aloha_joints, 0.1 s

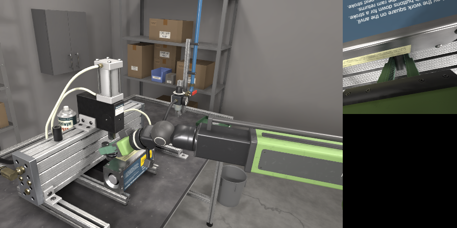R joints -12 118 -20 -32 24, 896 132 129, 87 0 -49, 0 100 0, 25. Torso joints 615. Camera 392 679 574, 40 -83 -39, -89 -45 6
[-0.210, 0.118, -0.353, -0.554, 0.411, 0.23, 0.615]

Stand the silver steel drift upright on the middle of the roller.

[-0.179, 0.113, -0.309, -0.543, 0.357, 0.12, 0.615]
